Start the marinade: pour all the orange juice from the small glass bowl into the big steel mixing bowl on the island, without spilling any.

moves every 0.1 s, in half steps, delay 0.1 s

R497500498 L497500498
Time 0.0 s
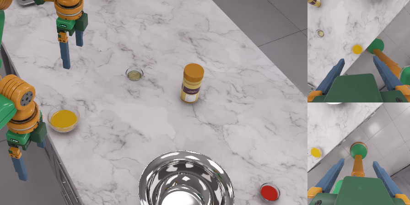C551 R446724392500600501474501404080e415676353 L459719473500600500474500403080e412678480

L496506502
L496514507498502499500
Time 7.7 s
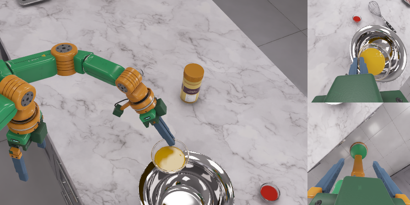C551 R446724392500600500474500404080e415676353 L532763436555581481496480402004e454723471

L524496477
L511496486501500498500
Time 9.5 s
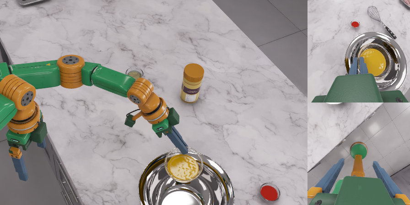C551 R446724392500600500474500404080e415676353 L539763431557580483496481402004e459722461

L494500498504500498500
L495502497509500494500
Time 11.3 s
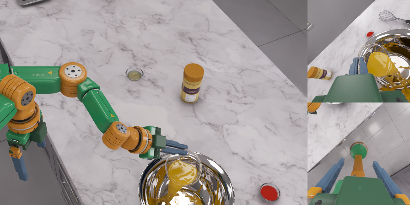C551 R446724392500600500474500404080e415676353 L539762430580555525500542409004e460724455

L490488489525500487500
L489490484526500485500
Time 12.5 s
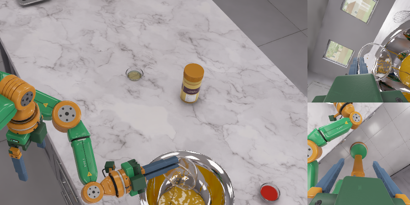C551 R446724392500600500474500404080e415676353 L532756417589499545524586455004e458734431

L493500496507502497500
L496498500
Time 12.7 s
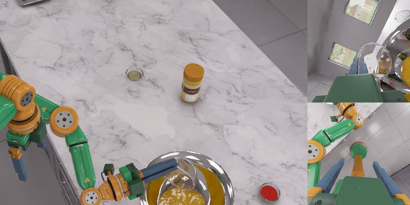C551 R446724392500600500474500404080e415676353 L532756416589495545526588459004e457736429

L497498501499500497500
hold
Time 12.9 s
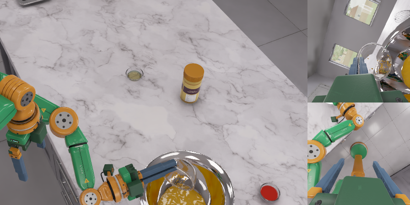C551 R446724392500600500474501404080e415676353 L531756416590494544526588460004e457736429

hold
hold
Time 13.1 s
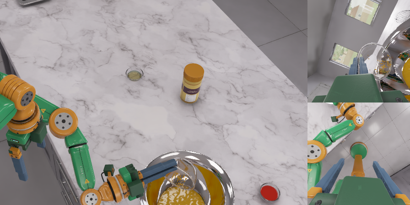C551 R446724392500600500474500404080e415676353 L532756416589493544527587460004e457736429

L496496500
hold
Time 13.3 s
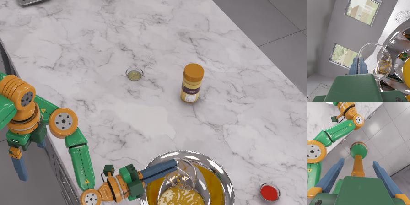C551 R446724392500600500474501404080e415676353 L532756416589493544527587460004e457736429

hold
hold
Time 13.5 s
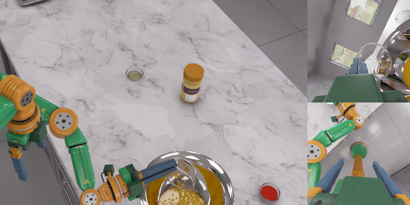C551 R446724392500600500474501404080e415676353 L532756416589493544527588460004e457736429

hold
hold
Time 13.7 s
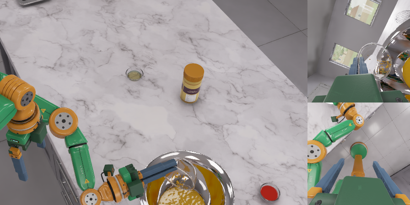C551 R446724392500600500474501404080e415676353 L532756416589493544527587460004e457736429

hold
hold
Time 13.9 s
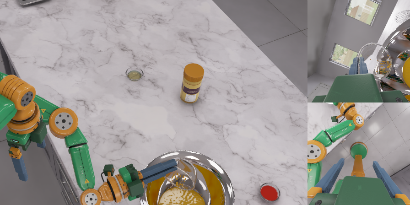C551 R446724392500600500474501404080e415676353 L532756416589493544527587460004e457736429

hold
hold
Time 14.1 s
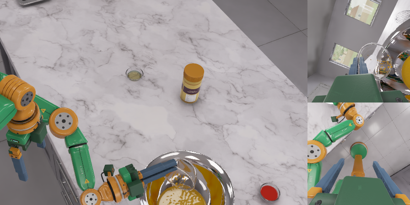C551 R446724392500600500474501404080e415676353 L532756416589493544527587460004e457736429

L498498503497498505500
L498498506493498512500
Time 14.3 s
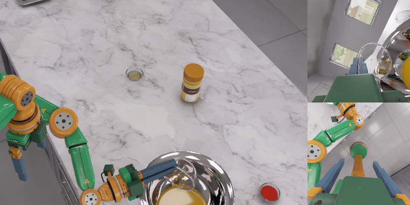C551 R446724392500600500474501404080e415676353 L532756416589493544527587460004e457736429

L499496513484500521500e517464530
L495494523478502531500
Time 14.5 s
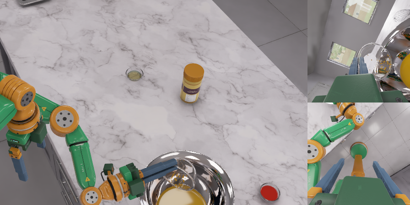C551 R446724392500600501474501404080e415676353 L532756416589499545523587457004e458734430

L486490534473502540500
L479486541470502540500
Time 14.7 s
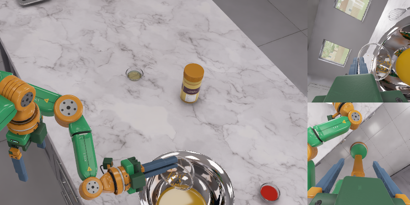C551 R446724392500600501474501404080e415676353 L532756418589514543511585449004e460729436

L470484547468504539500
L461488554470506540500
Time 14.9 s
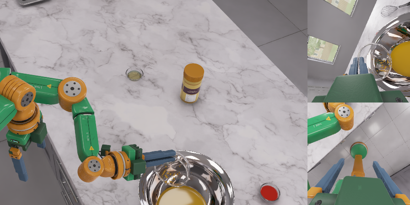C551 R446724392500600501474501404080e415676353 L530754423586533539497579439004e461723446

L451492559470508540500
L443494564468510539500
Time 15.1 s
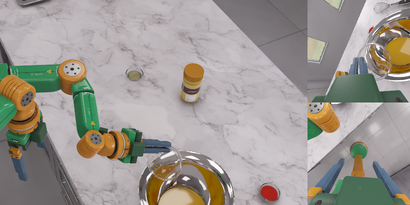C551 R446724392500600501474501404080e415676353 L525753429580551531483570430004e460719457

L436500568467512538500
L429508571467514538500
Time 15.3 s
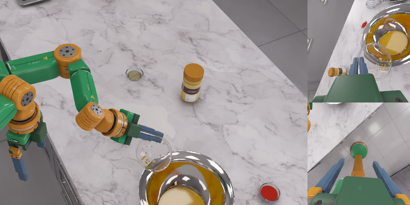C551 R446724392500600501474501404080e415676353 L519752435573566520470557424004e455717469

L422512571468514536500
L419514572470514533500
